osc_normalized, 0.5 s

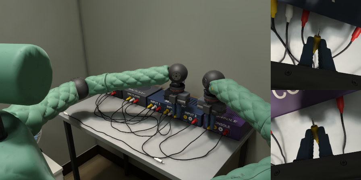R 842 6 843, -1 0 -100, 8 -100 0, 11. L 816 176 842, 0 1 -100, 22 -98 -1, 11. Base. Camera 17 -521 1431, 57 72 -40, 77 -64 -5

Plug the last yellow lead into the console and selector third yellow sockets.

[0.070, 0.013, -0.130, -0.001, -0.008, 0.079, 1.00, 0.077, -0.069, -0.135, -0.004, 0.006, -0.083, 1.00, 0.000, 0.000, 0.000]
